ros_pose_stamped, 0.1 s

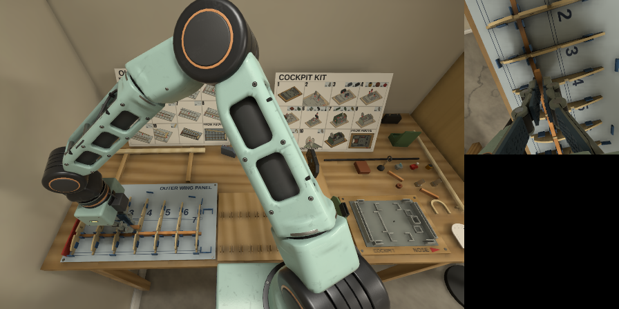R 224 432 925, 0 -1 -100, 100 0 0, 7. Base. Head -1 52. Camera -5 135 1536, 62 -1 -78, -1 -100 0
pose: {position: {x: 0.2242, y: 0.4325, z: 0.9255}, orientation: {x: 0.707, y: 0.707, z: -0.003, w: 0.005}}
gripper: {position: 0.0067}
base: {forward: 0.0000, left: 0.0000, turn_left: 0.000}
head: {pan: -0.010, tilt: 0.899}

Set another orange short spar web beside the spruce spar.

pose: {position: {x: 0.2164, y: 0.4475, z: 0.9215}, orientation: {x: 0.706, y: 0.708, z: 0.001, w: 0.001}}
gripper: {position: 0.0000}
base: {forward: -0.0001, left: 0.0000, turn_left: 0.000}
